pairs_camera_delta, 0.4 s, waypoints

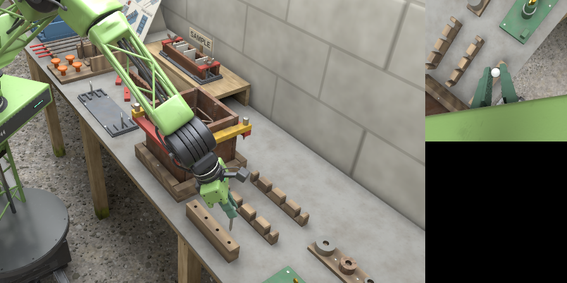R 54 179 1068, 42 73 53, -6 61 -79, 16. Base. Camera 950, 5 -79 -61

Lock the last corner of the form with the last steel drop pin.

position x=+3 y=-128 z=-73 rotation rx=+0.1 ry=-2.0 rz=-1.5 grip=-16 | base forward=+0 left=+0 turn_left=+0.0
